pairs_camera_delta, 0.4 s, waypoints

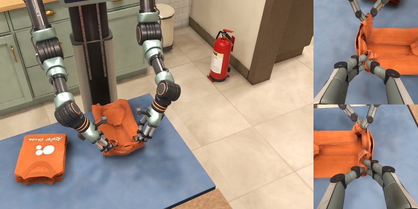R -190 162 1405, 52 56 65, 32 58 -75, 0, tips 0 -10 146, 12 2 147, -12 4 146. L -69 132 1441, -49 78 39, -32 -58 75, 0, tips 0 8 145, 12 -6 148, -12 -6 147. Base. Camera 1162, 1 -73 -68

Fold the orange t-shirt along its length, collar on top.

R: position x=-11 y=-43 z=-1 rotation rx=-2.1 ry=+2.5 rz=-3.3 thumb thumb_x=+0 thumb_y=+14 thumb_z=-7 index index_x=+0 index_y=-13 index_z=-6 middle middle_x=+0 middle_y=-11 middle_z=-5 | L: position x=-6 y=-44 z=-2 rotation rx=-4.1 ry=-0.7 rz=+1.4 grip=+1 thumb thumb_x=+0 thumb_y=-15 thumb_z=-7 index index_x=+0 index_y=+14 index_z=-6 middle middle_x=+0 middle_y=+12 middle_z=-6 | base forward=+0 left=+0 turn_left=+0.0
